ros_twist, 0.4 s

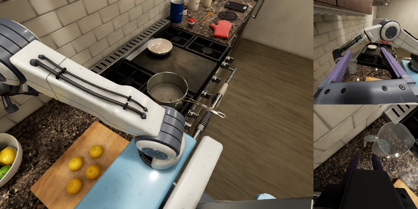R 870 -95 170, 33 -39 -86, -72 -69 4, 34. L 602 106 488, 27 -96 -8, -96 -28 11, 80. Camera 202 -59 678, 33 -47 -82, -81 -58 0

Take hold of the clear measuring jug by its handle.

right_twist: {linear: {x: 0.006, y: 0.003, z: -0.004}, angular: {x: 0.02, y: 0.01, z: 0.03}}
right_gripper: {position: 0.034}
left_twist: {linear: {x: 0.000, y: 0.000, z: 0.000}, angular: {x: 0.00, y: 0.00, z: 0.00}}
left_gripper: {position: 0.080}
